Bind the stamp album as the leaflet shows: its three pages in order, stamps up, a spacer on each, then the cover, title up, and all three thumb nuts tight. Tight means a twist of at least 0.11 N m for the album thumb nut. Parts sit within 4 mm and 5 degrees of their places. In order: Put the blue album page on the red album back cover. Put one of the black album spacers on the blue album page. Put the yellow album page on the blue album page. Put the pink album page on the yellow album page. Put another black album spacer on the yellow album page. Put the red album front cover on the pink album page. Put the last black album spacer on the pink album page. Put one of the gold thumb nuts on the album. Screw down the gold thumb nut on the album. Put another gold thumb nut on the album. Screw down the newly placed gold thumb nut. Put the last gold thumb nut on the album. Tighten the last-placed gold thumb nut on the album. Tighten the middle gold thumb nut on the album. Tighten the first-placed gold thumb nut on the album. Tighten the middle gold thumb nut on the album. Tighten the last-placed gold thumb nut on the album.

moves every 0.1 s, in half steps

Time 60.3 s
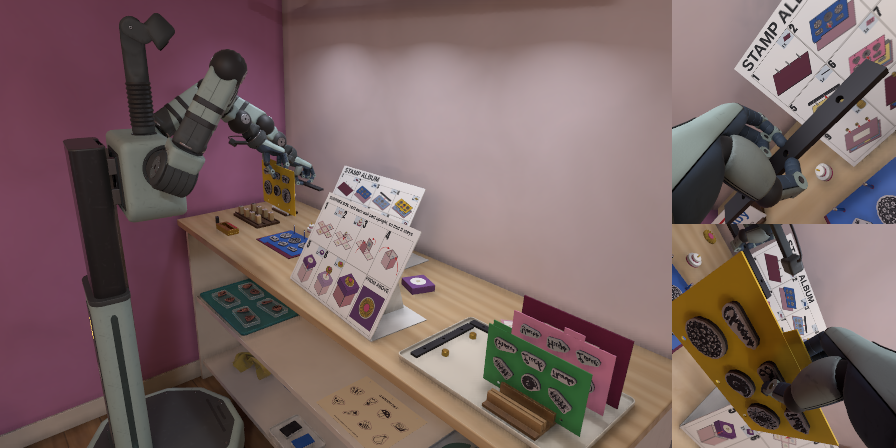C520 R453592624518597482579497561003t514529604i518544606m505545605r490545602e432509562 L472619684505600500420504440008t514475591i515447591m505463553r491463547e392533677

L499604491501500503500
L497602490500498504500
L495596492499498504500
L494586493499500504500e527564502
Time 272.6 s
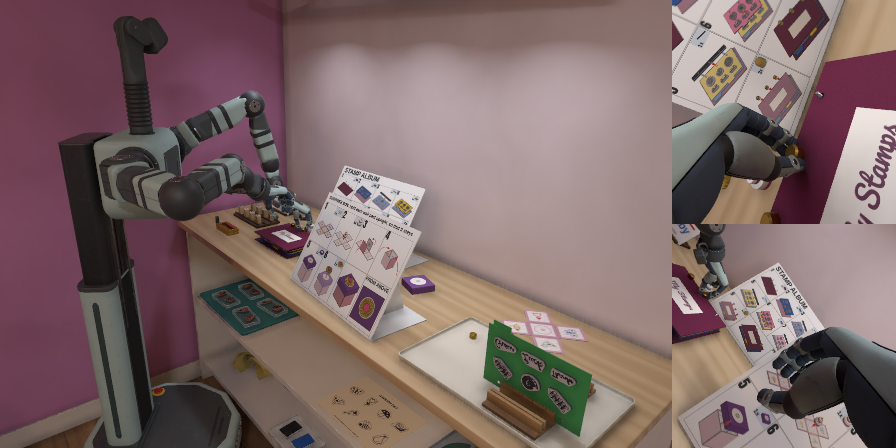C520 R459610588521594527558465574025t513521604i518558605m503558605r490558602e420570488 L468658683500600501400500491010t511470606i518446607m504449606r492466556e427543676

L500500503500570500500t497496497m499506498
L498500504500576500500t499492497m500507498
L498500504501582502500t500488495m500507497
L498500504501590502500t502482494m501506497
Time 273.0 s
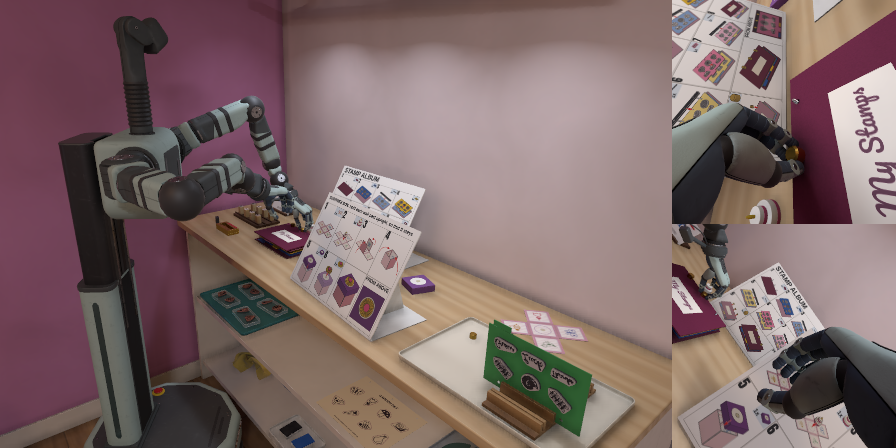C520 R459610588521594527558465574025t513521604i518558605m503558605r490558602e420570488 L468658683501600501410500544009t509471605i518448607m502452605r492466556e426548683

L498500504501596502500
L500500503501600502500
L501498502501602502500t501493499m501497501
L500498500501602502500t502489498m501495501
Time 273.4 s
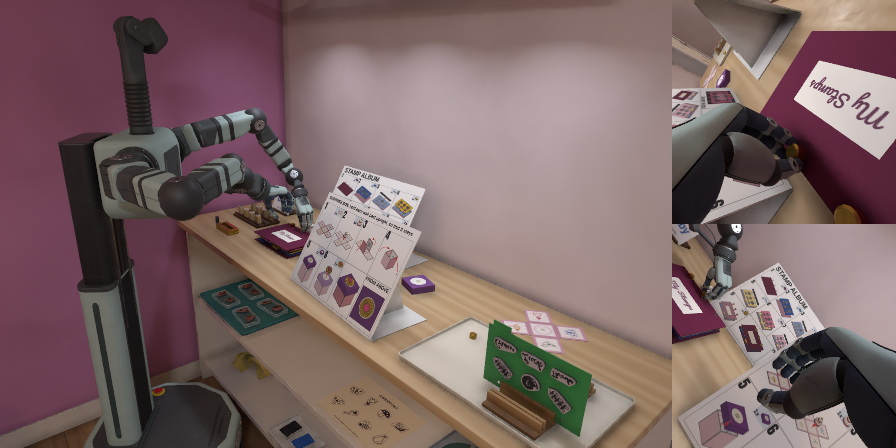C520 R459610588521594527558465574025t513521604i518558605m503558605r490558602e420570489 L469658683500600500461500592007t510469605i518446607m503452605r492466556e427559686

L500498497500602500500t502488497m502494501
L499500498500598500500t503484496e488608521
L500498503503592500500t504482494m501500501e488588514
L500498503503588500500m499503500
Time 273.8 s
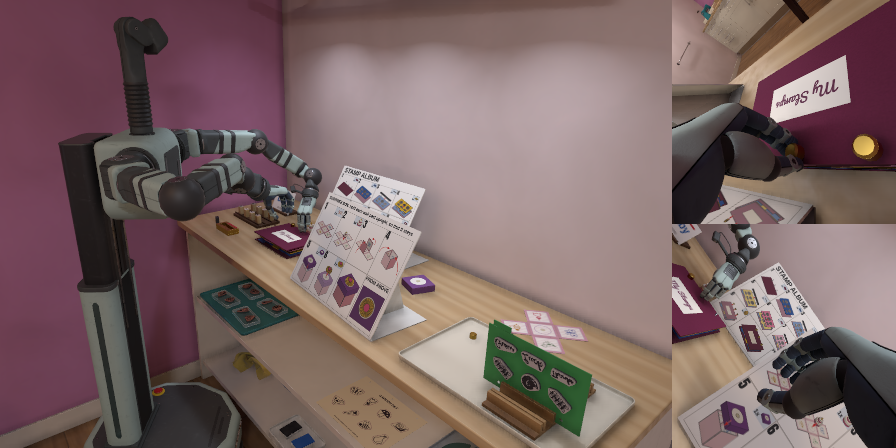C520 R459610589521594527558465574025t513521604i518558605m503558605r490558602e420570489 L469658684500600500532500595009t510467605i518444607m505446607r492466556e426578689

L496498498501588502500t501498498m498506498
L495498496501580502500t501499498m499507497
L498498497500566500500t501500498m500506498
L498496497502538499500t501494497
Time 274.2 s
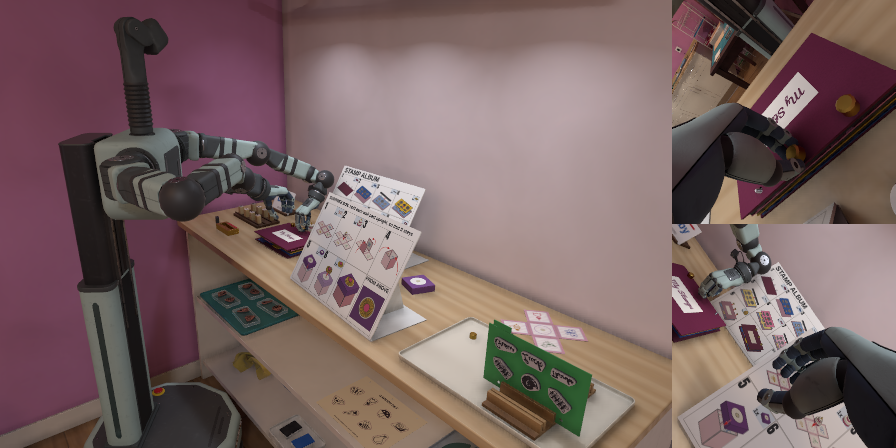C520 R459610588521594527558465574025t513521604i518558605m503558605r490558602e420570489 L469658684500600500578500562010t511471605i518447607m503450605r492466556e429587683

L496496498502514499500t502488496m499502500
L497496500t502484496
hold
hold
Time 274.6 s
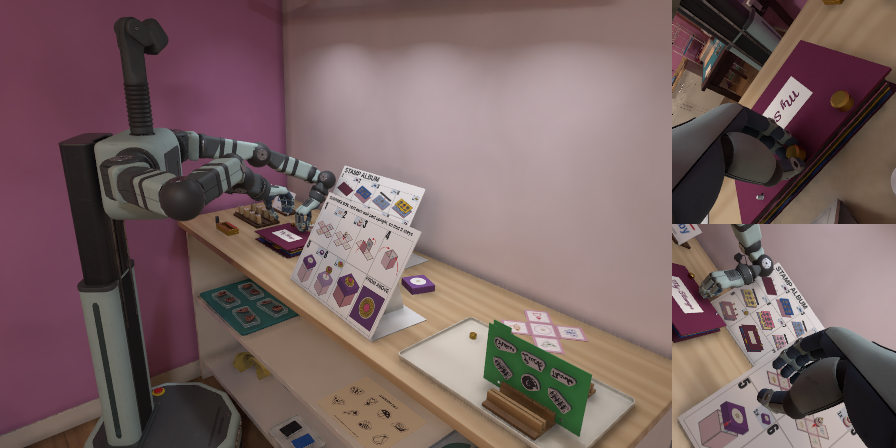C520 R459610589521594527558465574025t513521604i518558605m503558605r490558602e420570489 L470658684500600500582500557009t511470605i518446607m502451606r492466556e429587682

L496496498500498500500t501489497i500507498
Lt501497499i500502500m500501500
L494498499t500501500i499500500m500499500
L493498500500496500500t500501500i499500500
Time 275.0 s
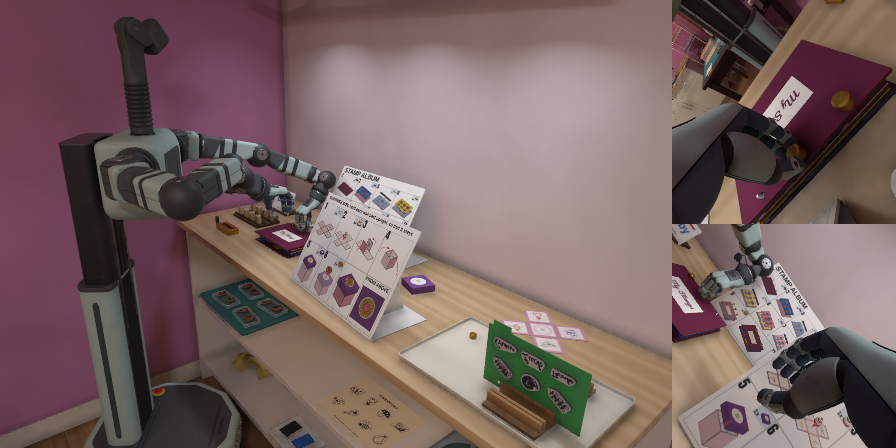C520 R459610588521594527558465574025t513521604i518558605m503558605r490558602e420570489 L470658684500600500581500558010t511471605i518445607m502451606r492466556e429587682

L493498500500474500500t500501500i500500499m500498500
L493498500500448500500i500499500
L493498500502426499500t501503500i500497500m499497500
L494500499500414497500t501507499i500495499m500494500
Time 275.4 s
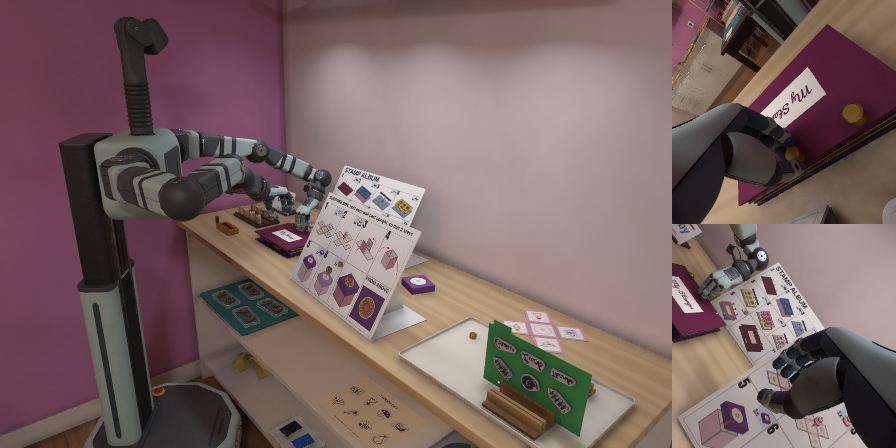C520 R459610588521594527558465574025t513521604i518558605m503558605r490558602e420570489 L469658684500600501558499581014t511473605i517444607m502448606r492466556e427583687

L496500495499412498500t502510499i501493499m502491500
L497500492497412500500t501507499i502494498
L498498494497408500500t501503500m503496500
L499498498499402498500i502499499m501498499e506410481
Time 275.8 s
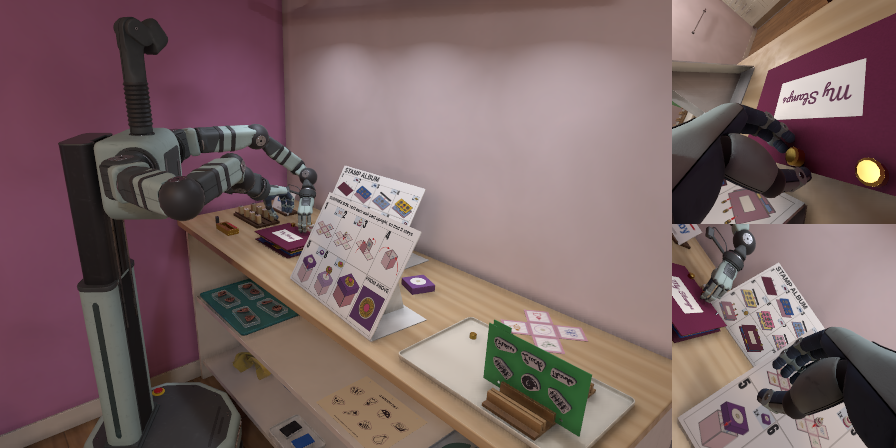C520 R459610589521594527558466574025t513521604i518558605m503558605r490558602e420570489 L469659683500600500497500600030t512482604i519439605m504440606r492466556e428569687

L497498500500398500500i501501500m501500499
L496498498500398500500m501500500
L496500498500400500500i500501501
L498500497502402499500
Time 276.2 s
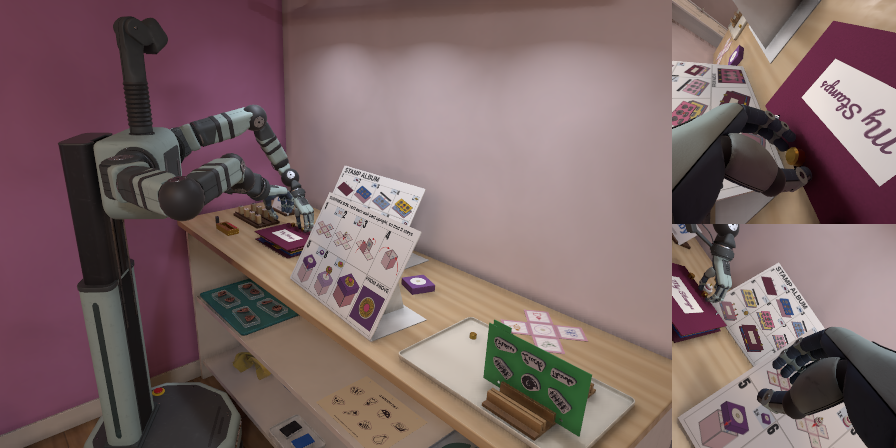C520 R459610588521594527558465574025t513521604i518558605m503558605r490558602e420570489 L469658683500600500436500577029t512482605i520439605m505440605r492466556e427553684

L498500497502404499500i500501500
L499498498502410499500
L499498498499414498500
L499498498499418498500
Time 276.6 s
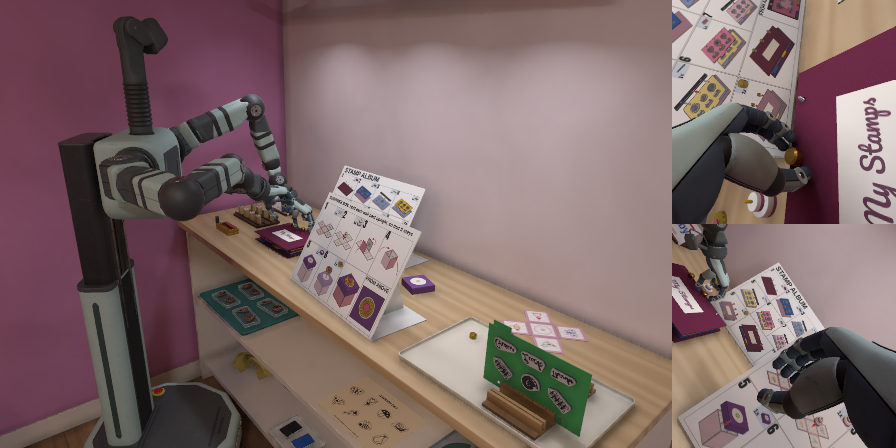C520 R459610588521594527558465574025t513521604i518558605m503558605r490558602e420570489 L469659683500600500401500512029t512482605i520440605m506440605r492466556e426545679

L499500498500422500500
L499500498500424500500
L499498498502424499500
L502498499502424499500
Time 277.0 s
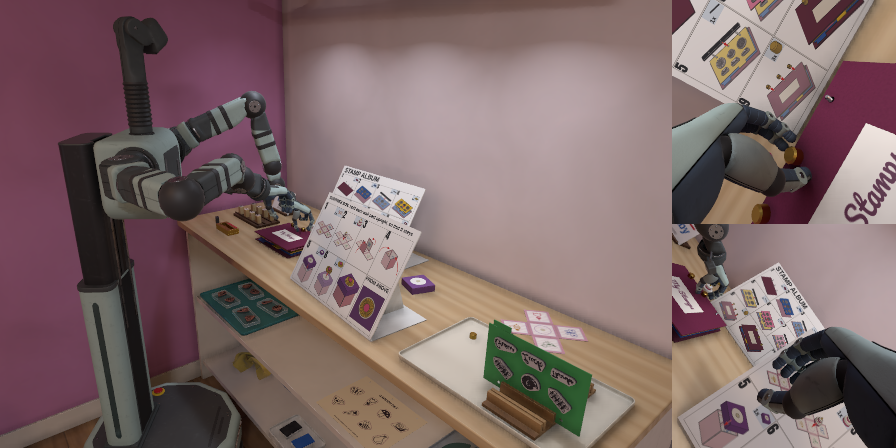C520 R459610588521594527558465574025t513521604i518558605m503558605r490558602e420570489 L469659683500600500409500458029t512481605i520440605m506440605r492466556e429542668

L500500500500420500500
L498500501500416500500
L498500501500410500500
L500500500500406500500
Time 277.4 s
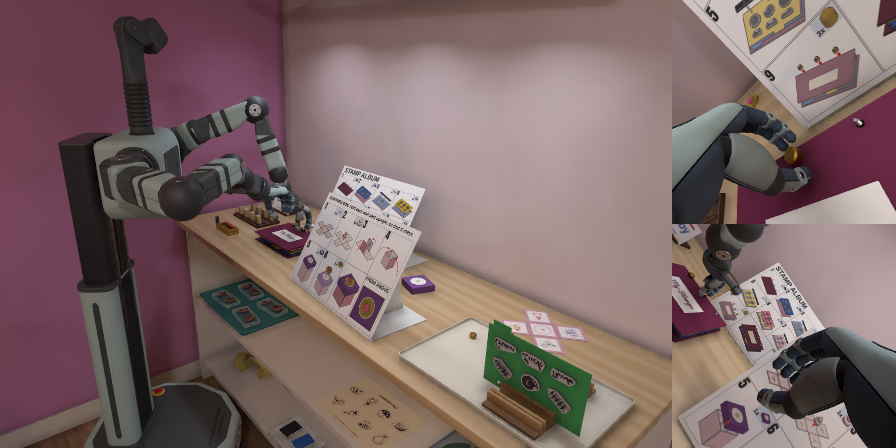C520 R459610588521594527558465574025t513521604i518558605m503558605r490558602e420570489 L469658683500600500449500414029t513481605i520440605m506440605r492466556e433546659

L498500501500402500500
L498498501500400500500
L498498501500402500500
L497500500500406500500
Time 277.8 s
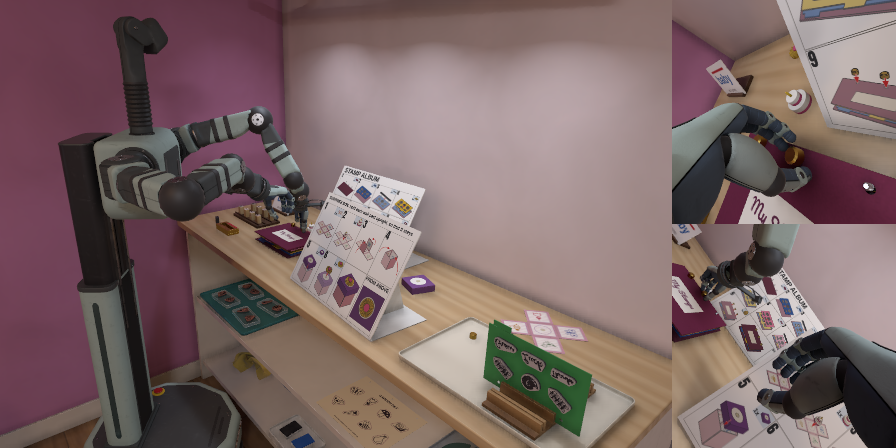C520 R459610588521594527558465574025t513521604i518558605m503558605r490558602e420570489 L469658683500600501518500402029t513481605i520440605m506440605r492466556e436554655

L496500501500416500500
L497500500497428500500
L497498500497450500500
hold
